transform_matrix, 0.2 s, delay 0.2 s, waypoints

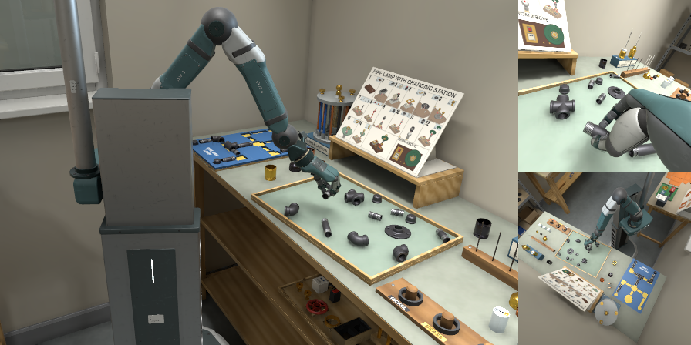R 1 -529 80, 31 -24 -92, -60 -80 0, 6, tips 15 32 124, 15 62 125, 6 44 63. Base. Camera -1307 -174 743, 91 -9 -41, -9 -100 3
matrix: 0.736 -0.602 0.310 0.001 -0.553 -0.799 -0.236 -0.529 0.390 0.002 -0.921 0.080; gripper: 0.006; thumb: 0.015 0.032 0.124; index: 0.015 0.062 0.125; middle: 0.006 0.044 0.063
base: 0.000 0.000 0.000

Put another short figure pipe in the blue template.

matrix: 0.833 -0.438 0.339 0.095 -0.409 -0.899 -0.158 -0.505 0.374 -0.007 -0.927 0.088; gripper: 0.000; thumb: 0.016 0.044 0.121; index: 0.017 0.050 0.122
